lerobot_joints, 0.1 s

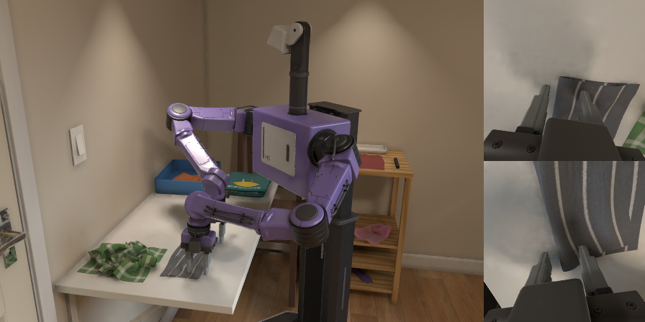R joints 100 25 58 122 -78 -75 70, 346 -59 803, 3 -3 -100, 75 -66 4, 42. L joints 62 35 101 101 33 104 -100, 478 92 803, 4 -3 -100, 75 -66 5, 42. Torso joints 727. Base. Camera 953 1180 1526, -48 -82 -31, -86 50 0
{"right_j1.pos": 99.5, "right_j2.pos": 25.2, "right_j3.pos": 58.1, "right_j4.pos": 121.9, "right_j5.pos": -78.3, "right_j6.pos": -75.4, "right_j7.pos": 69.5, "right_grip.pos": 44, "left_j1.pos": 62.2, "left_j2.pos": 34.8, "left_j3.pos": 101.2, "left_j4.pos": 100.7, "left_j5.pos": 32.9, "left_j6.pos": 104.2, "left_j7.pos": -100.3, "left_grip.pos": 44, "t1.pos": 726.9, "forward.pos": 0.0, "left.pos": 0.0, "turn_left.pos": 0.0}

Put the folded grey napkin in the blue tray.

{"right_j1.pos": 98.6, "right_j2.pos": 24.7, "right_j3.pos": 57.4, "right_j4.pos": 121.3, "right_j5.pos": -80.1, "right_j6.pos": -74.7, "right_j7.pos": 70.0, "right_grip.pos": 44, "left_j1.pos": 61.3, "left_j2.pos": 34.5, "left_j3.pos": 101.0, "left_j4.pos": 99.9, "left_j5.pos": 32.6, "left_j6.pos": 103.2, "left_j7.pos": -100.2, "left_grip.pos": 44, "t1.pos": 726.1, "forward.pos": 0.1, "left.pos": 0.0, "turn_left.pos": 0.0}
